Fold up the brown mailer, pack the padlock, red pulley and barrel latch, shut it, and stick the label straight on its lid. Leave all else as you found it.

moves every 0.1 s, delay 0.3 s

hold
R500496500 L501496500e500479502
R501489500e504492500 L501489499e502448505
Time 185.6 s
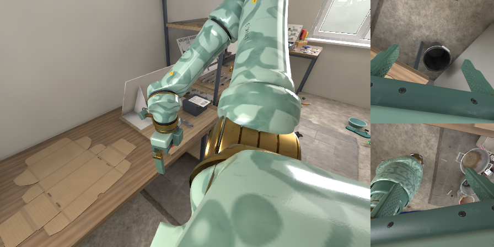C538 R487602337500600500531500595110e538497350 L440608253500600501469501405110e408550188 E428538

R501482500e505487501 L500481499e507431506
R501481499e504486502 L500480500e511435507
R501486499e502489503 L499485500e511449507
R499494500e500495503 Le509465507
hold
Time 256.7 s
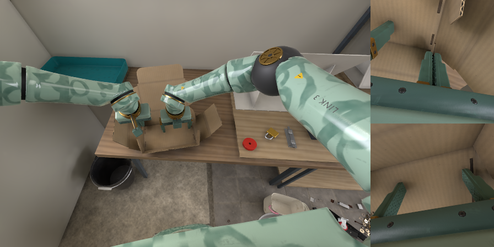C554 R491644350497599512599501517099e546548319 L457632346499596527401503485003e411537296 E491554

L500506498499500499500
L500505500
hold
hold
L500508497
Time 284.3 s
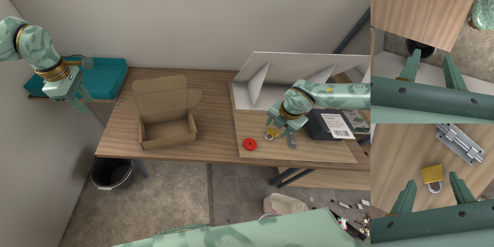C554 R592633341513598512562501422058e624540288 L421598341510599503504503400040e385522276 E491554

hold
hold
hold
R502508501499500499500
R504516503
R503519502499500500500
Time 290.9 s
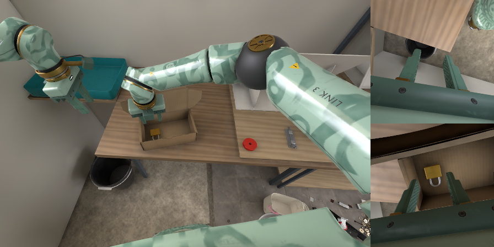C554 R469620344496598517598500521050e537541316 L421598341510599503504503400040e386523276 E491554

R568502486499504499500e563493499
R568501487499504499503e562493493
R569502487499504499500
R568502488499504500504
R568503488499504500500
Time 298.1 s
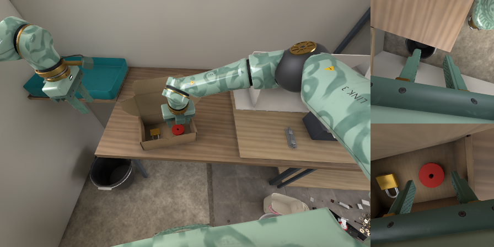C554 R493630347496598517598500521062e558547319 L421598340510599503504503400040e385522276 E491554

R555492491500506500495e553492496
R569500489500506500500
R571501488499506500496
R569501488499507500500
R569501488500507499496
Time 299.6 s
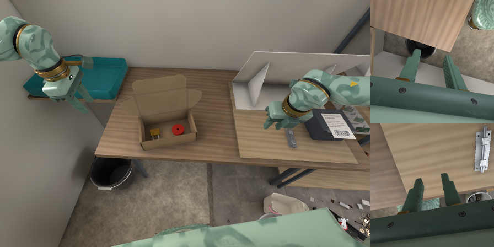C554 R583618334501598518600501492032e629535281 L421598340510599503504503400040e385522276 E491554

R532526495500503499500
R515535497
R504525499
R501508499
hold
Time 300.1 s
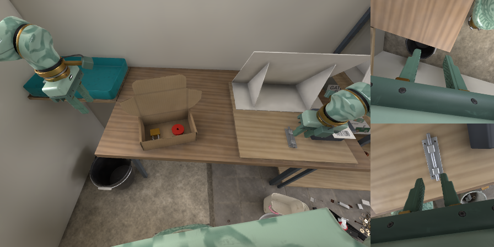C554 R608627330503599517599500484029e636539263 L421597340510599503504503400040e385522276 E491554

hold
R501509501
R503518502500499500500
R502521501
R501518500
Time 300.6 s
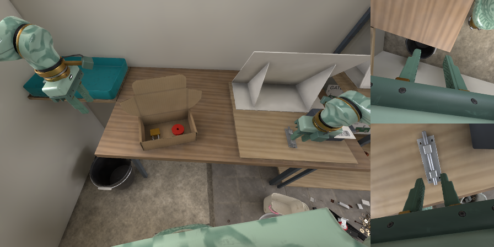C554 R609631330503598517599500483029e636539266 L421597340510599503504503400040e385522276 E491554

R500510499
R500503499
hold
R500499500500500500471
hold
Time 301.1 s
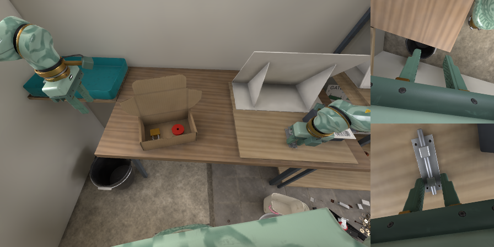C554 R610640331503599517599500484029e634541271 L421598340510599503504503400040e385522276 E491554

hold
hold
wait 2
R500497500
R500485500
R500472500
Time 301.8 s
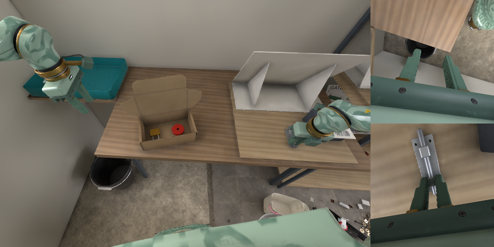C554 R610640331503599517599500484013e634541271 L421598340510599503504503400040e385522276 E491554

R500465499
R500466500
R500479500
hold
R500499500
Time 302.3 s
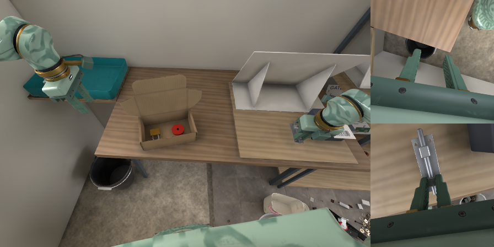C554 R610629331503599517599500484013e636539266 L421597340510599503504503400040e385522276 E491554

hold
R495497500501499500500
R473490502501497500500
R449483503500495500500
R436482504500494500500
R434484504500493501500
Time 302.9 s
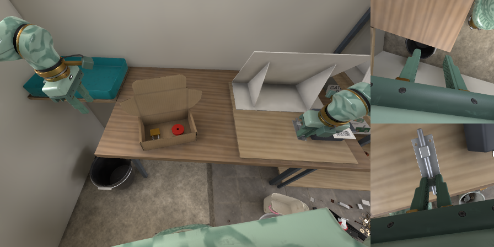C554 R609625331503599517599500485013e636539263 L421598340510599503504503400040e385522276 E491554

R434490503500493501500
R435496503500493500500
R434499503500493500500
R432500503500492501500
R433500504500493501500
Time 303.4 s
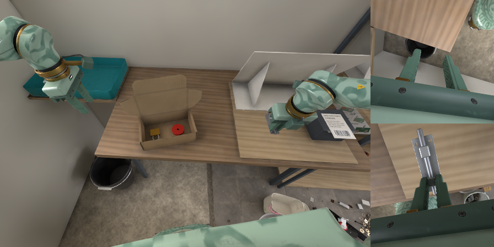C554 R577617333501598517600500496013e629537281 L421598340510599503504503400040e385522276 E491554

R433500504500493501500
R434500504501493501500
R433500504501493500500
R434500504500493500500
R435500504500493501500
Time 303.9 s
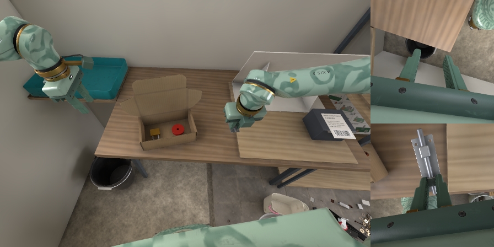C554 R542618334499599517600500509013e607538305 L421598340510599503504503400040e385522276 E491554

R438500504501495501500
R442500503
R445500504
R450502504
R462514503
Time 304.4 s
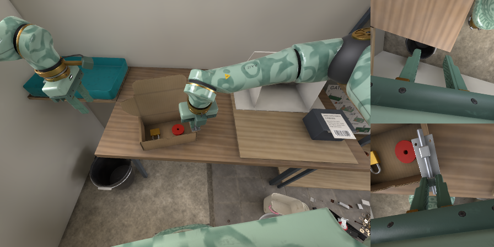C554 R506618336497599516598500520013e576541318 L421598340510599503504503400040e386522276 E491554

R476527502
R490539502501499501500
R499544502
R502540501
R502529501501500500510
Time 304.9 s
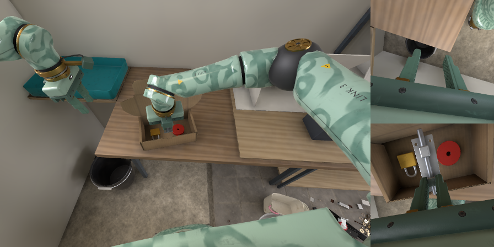C554 R483625337497599516598500521013e553547319 L421598340510599503504503400040e386522276 E491554

R503516501501500500508
hold
hold
hold
hold
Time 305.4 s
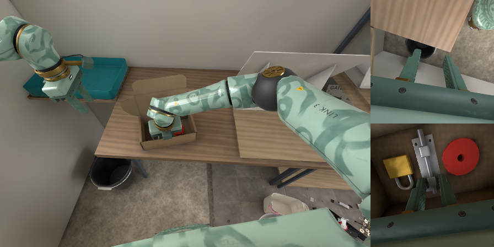C554 R482642337496599517598500521022e549558316 L421598340510599503504503400040e386522276 E491554

R500484500
R500467500
R500460500
R500462499
R500461500
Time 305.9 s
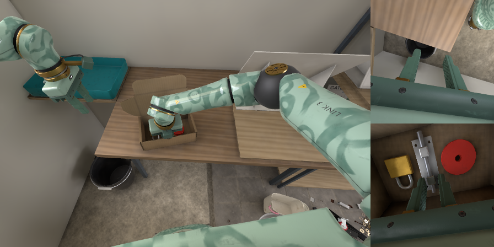C554 R483638338496598517598500521021e550557316 L421598340510599503504503400040e386522276 E491554

R503461501499503500507e508479503
R518465506498514501500
R535470511498526503513
R542472514497532504500
R542472515497534504504 L503499501
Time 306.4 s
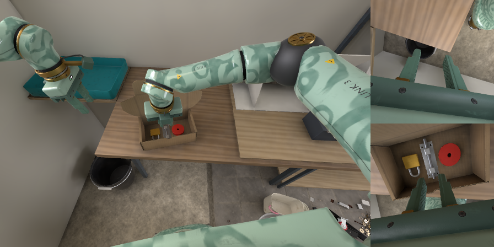C554 R484617338496599517598501518028e554543319 L421598341510599503504503400040e386523276 E491554

R535476517498535503500 L516499507499497504500
R528481520498535501500 L532499513498494508500
R520486525498536499500 L541498517497492510500
R514490527498536498500 L541498518498492510500
R509492527498536498500 L540498517498492510500
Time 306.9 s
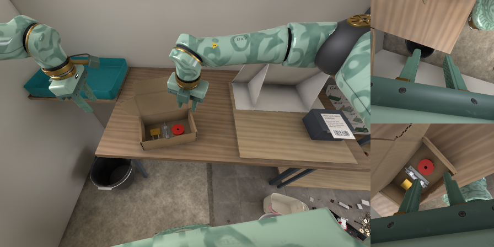C554 R504603346499599514591507459040e572537320 L426598343506600502507502400040e388522279 E491554

R508492527498536497500 L538498516498493510500
R509492527498536497500 L524499510499496506500
R509492526499534497500 L509499503
R504495515500521498500 L499499499
hold
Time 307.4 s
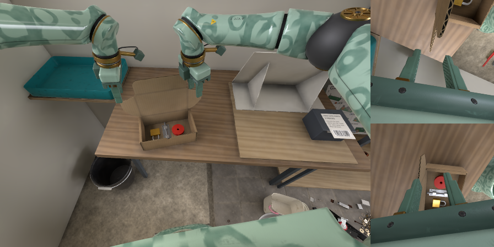C554 R510598361509599505545501411040e567534320 L446597352488599497521499402040e413521295 E491554

hold
R501499500
hold
hold
L499499499
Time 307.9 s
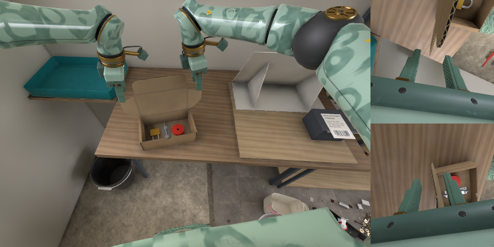C554 R512597366512599501521499402040e561534320 L447597352488599497521500402040e415521296 E491554

R499499499 L499499498
hold
hold
hold
hold
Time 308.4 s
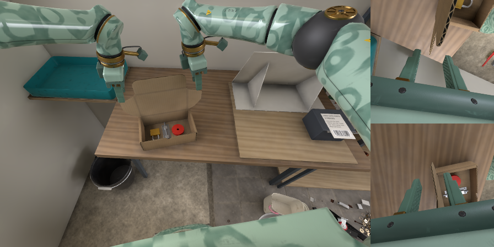C554 R511597366512599502521499402040e561534320 L447597351488599497521500402040e415521295 E491554

R500510500500500500497 L501509501500500500497
R500520499500500500495 L501519501499500500495
R500525499499500500500 L501524502
R500522500499500500465e498517499 L501522502499500500465
R500514499 L501513500
hold
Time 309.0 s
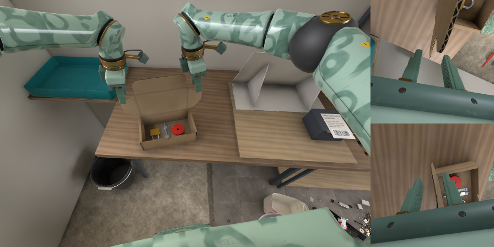C554 R511601366512599502521499402035e560536320 L447601352488599496521499402035e416523296 E491554

hold
hold
hold
R500503499500502500500 L501503500500498500500
R500504495500513500500 L502503496500486500500
R500504491501525500500 L503503493500474501500
